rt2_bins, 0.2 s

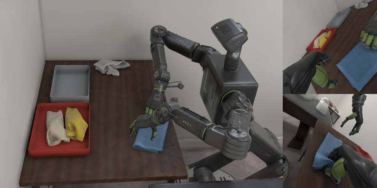R 339 -6 817, 6 11 -99, 33 93 13, 30, tips 16 29 123, 21 72 125, 4 75 125, -13 77 122, -28 80 109. L 431 201 903, 0 -6 -100, -85 53 -3, 64, tips 15 -7 124, 21 -86 125, 4 -86 125, -13 -87 121, -28 -89 109. Base. Camera 633 1393 1935, -12 -82 -56, -99 11 6

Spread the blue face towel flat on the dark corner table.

0 128 129 127 130 129 128 129 128 125 128 128 129 128 128 128 128 128 127 128 128 128 128 128 128 128 128 128 128 84 128 128 128 128 128 128 128 128 128 128 128 128 128 128 128 128 128 128
